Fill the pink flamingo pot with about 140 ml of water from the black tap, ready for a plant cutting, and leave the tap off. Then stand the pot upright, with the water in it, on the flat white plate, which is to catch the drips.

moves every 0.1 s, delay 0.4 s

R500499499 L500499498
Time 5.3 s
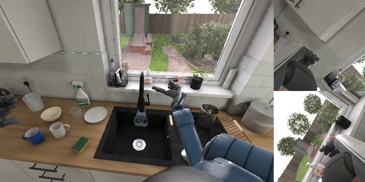C533 R542602420439493579578511562136t521485675i530648677m506649678r482650673l460647646e579672268 L378578333572510569569504428136t521515675i530352677m506351678r482350673l460353646e382658199

hold
Re497497498 L500500499e502498499
R501499498e496492494 L501500499e505495497
R501500498e495488491 Le507492495
Re494486489 Le508490493
Re493483489 Le509488492
Re492481488 Le510487492
R500499499e491480488 Le511486492
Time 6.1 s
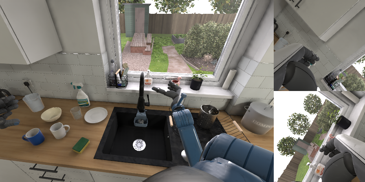C533 R542605420439493579578511562136t521485675i530648677m506649678r482650673l460647646e579673265 L378581333572510569569504428136t521515675i530352677m506351678r482350673l460353646e384659197

Re492480489 Le510485492
Re492481489 Le509485492
Re493483491 Le508487493
Re494485493 Le507488495
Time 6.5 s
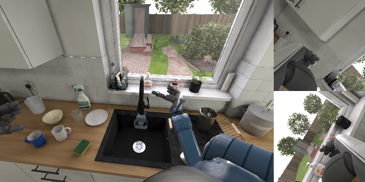C533 R542613420439493579578511562136t521485675i530648677m506649678r482650673l460647646e576673260 L378589334572510569569504428136t521515675i530352677m506351678r482350673l460353646e388661194

R500498499e494488495 L500499499e506490497
R500498499e495492498 L500498499e504493499
Re497496500 Le501496500
hold
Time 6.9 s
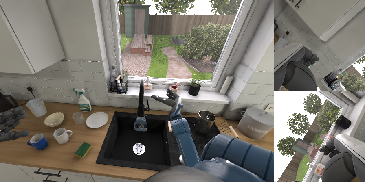C533 R542621420439493579578511562136t521485675i530648677m506649678r482650673l460647646e574673255 L378597334572510569569504428136t521515675i530352677m506351678r482350673l460353646e392664190

hold
hold
hold
Ri501500500m501500500r500485502l500497502
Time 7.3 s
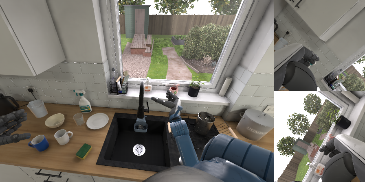C533 R542623420439493579578511562136t521485675i530648677m506649678r482650673l460647646e573673254 L378599334572510569569504428136t521515675i530352677m506351678r482350673l460353646e393664189

Ri503500500m502500500r501441491l502469509
Ri503500500m503500500r502417458l509424494
Rr503431425l510415454
Rr502470436l506447436
Rr501495467l501487453
Rr501500492l500502479
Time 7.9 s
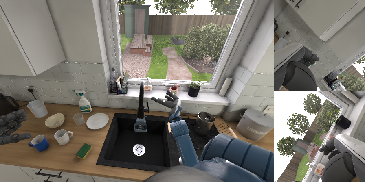C533 R542623420439493579578511562136t521485675i531648677m507649678r482625674l461637651e573673254 L378599334572510569569504428136t521515675i530352677m506351678r482350673l460353646e393664189

Ri501498501r501500497
R502499502499501500500t500504501i501493501m500496500l501501495
R505500506496504499500t500507502i500490501m500493500
R508502511492507499500t500509501i500490500m500490500e491505521
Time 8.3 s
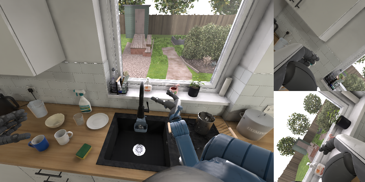C533 R542623420439493579578511562136t521484675i533648677m509649678r485557597l469554593e573673254 L378599334572510569569504428136t521515675i530352677m506351678r482350673l460353646e393664189

R510504515489509498500t500510501i500491500m500490500e496504530
R511504519487511498500t500511500i500490500m500489500e505502540
R513504522486512497500t500510500i500496500m500489500e514499549
R514504523485513497500t500508500i500496500m500495500e519495556
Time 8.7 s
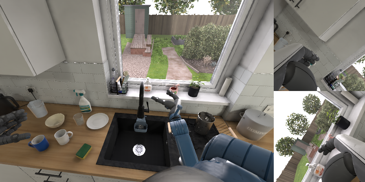C533 R543623421441495580579512560133t521488676i534640678m509645678r486557594l470556585e572673256 L378599334572510569569504428136t521515675i530352677m506351678r482350673l460353646e393664190

R514504524485513497500t500502500m500496500e507495558
R514504525485513497500t500498500i500501500m500499500e480499557
R512505525485513497500t500506500i500497500m500495500r500500498l500500499
R511505525484513497500t500499500i500499500m500499500r499500500l500499500
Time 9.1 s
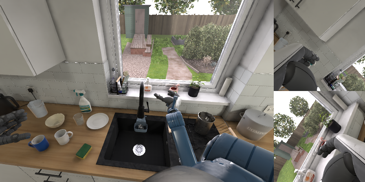C533 R549627431455514588589519542105t522503677i534629678m509630678r486557594l470556585e576674276 L378599334572510569569504428136t521515675i530352677m506351678r482350673l460353646e393664189

R511504525484513497500i500501500
R513504525484513497500t500507500i500496500m500496500r500501499l501500499e478486558
R513504525485513497500t500500499i500499500m500501500r500501500l501500500e481483557
R513504526485513497500t500499500m500499500e483480556
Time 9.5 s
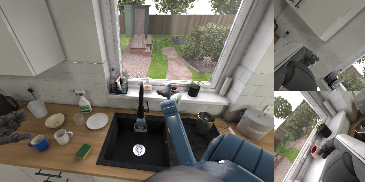C533 R556631441473534590595522520098t522507677i534627678m509626678r486557593l470556584e566673297 L378599333572510569569504428136t521515675i530352677m506351678r482350673l460353646e393664189

R513504526485513497500t500497500i500502500m500503500r500500501e483477554
R512504527485513497500e483473552
R513504526485513497500e479472550
R513504526485513497500e466471547
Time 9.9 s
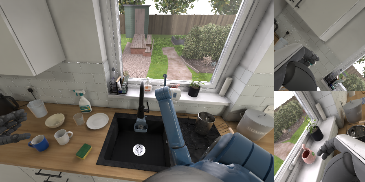C533 R562634452491553584598521497096t522508677i533625678m509625678r486557593l470555584e559666319 L379599333572510569569504428136t521515675i530352677m506351678r482350673l460353646e393664189

R513504526485513497500e456469544
R510503524487512498500e456467541
R509503522488511498500e464466536
R509502518490509498500e473468531
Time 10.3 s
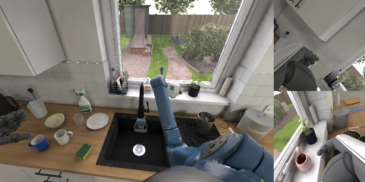C533 R569638463508570571596514475099t522506677i533627678m509627678r486557594l470555584e550656339 L379599333572510569569504428136t521515675i530352677m506351678r482350673l460353646e393664189

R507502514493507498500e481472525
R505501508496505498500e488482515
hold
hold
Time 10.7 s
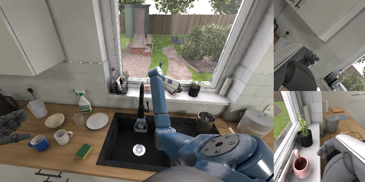C533 R574641472521582553591504458099t522506677i534627678m509627678r486557594l470555584e535642354 L379599333572510569569504428136t521515675i530352677m506351678r482350673l460353646e394664188

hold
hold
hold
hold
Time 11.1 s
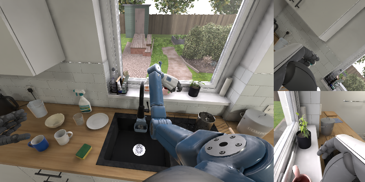C533 R576642475525585546588500452099t522506677i534627678m509627678r486557594l470555584e533638357 L379599333572510569569504428136t521515675i530352677m506351678r482350673l460353646e393664188

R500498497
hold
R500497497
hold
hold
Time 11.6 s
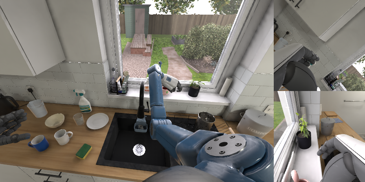C533 R576642475525585547588500453099t522506677i534627678m509627678r486557594l470555584e533638357 L379599333572510569569504428136t521515675i530352677m506351678r482350673l460353646e393664188

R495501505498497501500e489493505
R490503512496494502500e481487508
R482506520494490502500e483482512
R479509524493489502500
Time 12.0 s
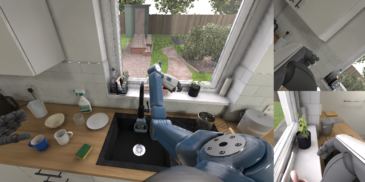C533 R576641475525585547588500453099t522506677i534627678m509627678r486557594l470555584e533638357 L379599333572510569569504428136t521515675i530352677m506351678r482350673l460353646e393664188

R483517522494490502500
R489524517497492502500m500498500
R495529510t500503500i500496500m500495500
R499527505500498501500
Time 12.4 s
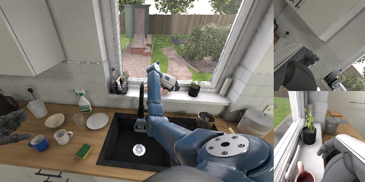C533 R571645481518588543592500462099t522506677i534627678m509627678r486557594l470555584e528635360 L379599333572510569569504428136t521515675i530352677m506351678r482350673l460353646e393664188

R500521501
R500514500t499500500i500501500
R500507499t500505500i500498500m500497500r500500498l500501499
Rt500501500i500499500m501500500r500500501l500501500
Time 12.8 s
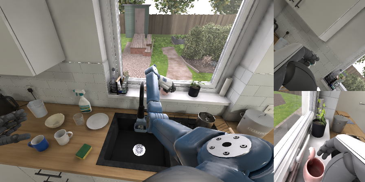C533 R567657488513591540595500470094t522508677i533624678m509623678r486557594l470555584e527631362 L379599333572510569569504428136t521515675i530352677m506351678r482350673l460353646e393664188

Rt500502500m500499500r499500500
Rt500506500i500496500m500495500r500501497l500500497
R500498498t500501500i500498500m500496500r500500501l500499500
Rt500503500i500496500m500495500r500500501
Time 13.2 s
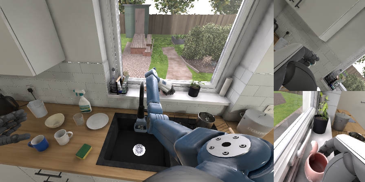C533 R567661488512591540595500470089t522511677i533622678m509621678r486557594l470556584e528632361 L379599333572510569569504428136t521515675i530352677m506351678r482350673l460353646e394664188

Rt500503500i500496500m500495500
Rt500503500i500496500m500495500
Rt500503500i500495500m500495500
Rt500499500i500501500m500495500
Rt500500499i500500499m500499500
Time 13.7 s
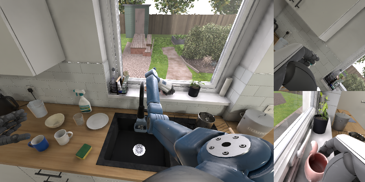C533 R567662488512591540595500470082t522514677i533619678m509616678r486557594l469555584e528632361 L379599333572510569569504428136t521515675i530352677m506351678r482350673l460353646e393664188

Rt500507499i500498499m500498499r500500498l501501499
Rt500514499i500494500m500496499r500500496l501501496
Rt501516499i500493500m500494498r500500496
Rt501514499r500500496l501501496
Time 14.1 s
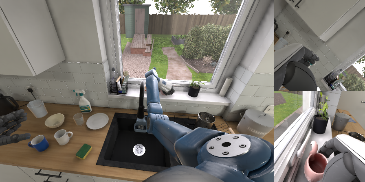C533 R567661488512591540595500470077t522515677i533616678m509611678r486557594l469555584e528632361 L379599333572510569569504428136t521515675i530352677m506351678r482350673l460353646e393664188

Rt501515498i499490499m500491498r500500496l501501497
Rt501515499r500501496l501501497
Rr500501496l500501497
hold
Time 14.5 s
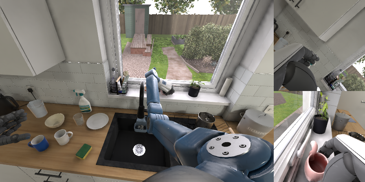C533 R567661488512591540595500470073t521518676i534615678m509611678r486557590l470556580e528632361 L379599333572510569569504428136t521515675i530352677m506351678r482350673l460353646e394664188

Rt502516499r500501496l500501497
R500497498
Rm500493499r500501497l500501497
R500496498r499502498
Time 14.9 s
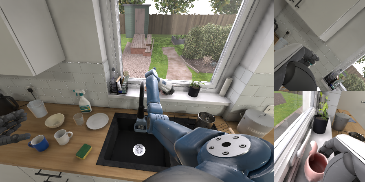C533 R567662488512591540595500470073t521518677i534614678m509610677r486558585l470558576e528632361 L379599333572510569569504428136t521515675i530352677m506351678r482350673l460353646e393664188

hold
hold
Rr500501499
R501494494501499500500
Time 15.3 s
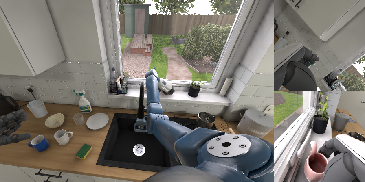C533 R567661488512591540595500470073t521518677i534614678m509610678r486559581l469559573e528632361 L379599333572510569569504428136t521515675i530352677m506351678r482350673l460353646e393664188

R504487488501497500500
R505484479500494500500
R505485468500489500500
R502491458500485500500
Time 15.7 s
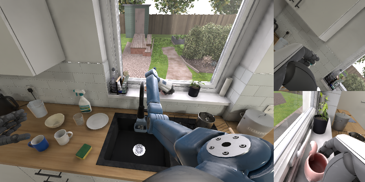C533 R567661488512591540595500470073t521518677i534614678m509610678r486561580l469559572e528633361 L379599333572510569569504428136t521515675i530352677m506351678r482350673l460353646e393664188

R500495453500482500500
R499499453500481500500
R497502454500481500500e516535456
R494505455500481499500
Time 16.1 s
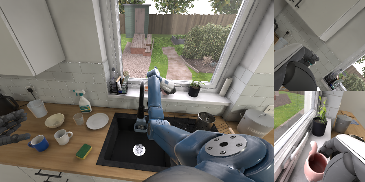C534 R568656479507591542598501482073t521518677i534614678m509610678r486561580l469559572e530645350 L379599333572510569569504428136t521515675i530352677m506351678r482350673l460353646e393664188

R492508457499481500500
R488513459499481500500t503516499
R484517462499481500500
R480521463500481500500e513520453
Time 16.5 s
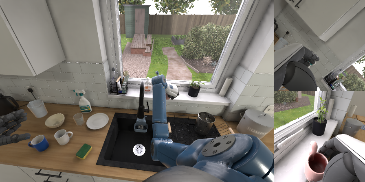C533 R567656461496590543600500509073t521518677i534614678m509610678r486561580l469559572e536661331 L379599333572510569569504428136t521515675i530352677m506351678r482350673l460353646e393664188

R479522465500481501500e515518453
R478524465500480501500e515515453
R477524466500480501500e515512454
R477525466500481501500e517509454
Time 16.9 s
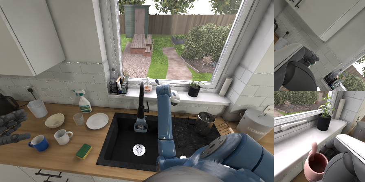C533 R561662445486591539593499536073t522518677i534614678m509610678r486561580l469559572e542670311 L379599333572510569569504428136t521515675i530352677m506351678r482350673l460353646e393664189

R477525466500481501500
R477526466500480501500
R476527467500480501500
R475530469500481501500e537498462
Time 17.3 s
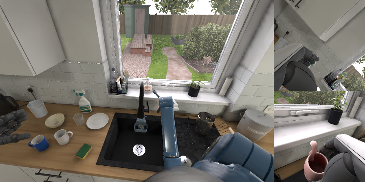C533 R551672430475591534580499560073t522518677i534614678m509610678r486561580l469559572e549676291 L379599333572510569569504428136t521515675i530352677m506351678r482350673l460353646e393664189

R474534470500481501500e562491468
R474537472500482502500e579483477
R475540474499483502500e577479487
R474543476499484502500e553483491
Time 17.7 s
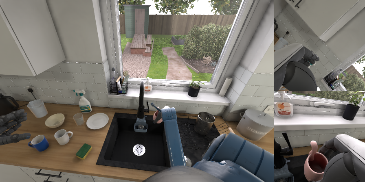C533 R541683417467591526561499580073t522518677i534614678m509610678r486561580l469559572e559677273 L378599333572510569569504428136t521515675i530352677m506351678r482350673l460353646e393664189

R473545479500485502500e527490492
R472546481500487502500t500516499e512495493
R473545483500488501500e507496496
R474544483500488501500
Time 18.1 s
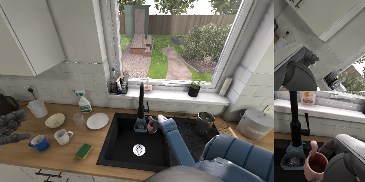C533 R529699405462591516539499592073t523518677i534614678m509610678r486561580l469559572e587670266 L378599333572510569569504428136t521515675i530352677m506351678r482350673l460353646e393664189

R475543484500488501500
R477540485500489501500
R480535488500491501500
R484529490501492501500
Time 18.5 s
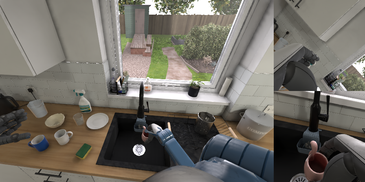C533 R518718397459591508521500598073t521518677i534614678m509610678r486561580l469559572e591668264 L378599334572510569569504428136t521515675i530352677m506351678r482350673l460353646e393664189

R487523492501494501500
R492515494500496500500
hold
R500500499
